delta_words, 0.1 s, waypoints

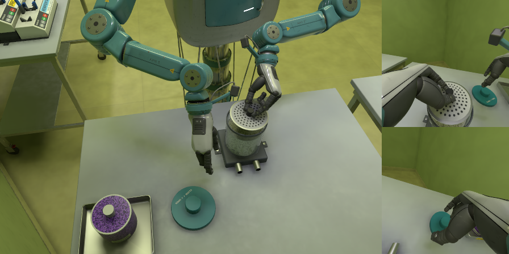R 41 640 380, 26 96 -6, -24 1 -97, 40, tips 16 8 124, 15 84 125, 6 44 74. L 160 615 523, -54 71 -45, -63 0 77, 5, tips 18 -31 124, 16 -59 125, 7 -45 63. Base. Camera 810, -2 80 60, 100 3 0

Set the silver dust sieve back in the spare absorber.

R left 31 down 33 near 39 tipaway 1 ccw 3 tipleft 8 open 1t500501500i500500500m500500500 L left 7 down 10 near 1 tipaway 0 close 5t504466485i507534482m500500501 B500499500
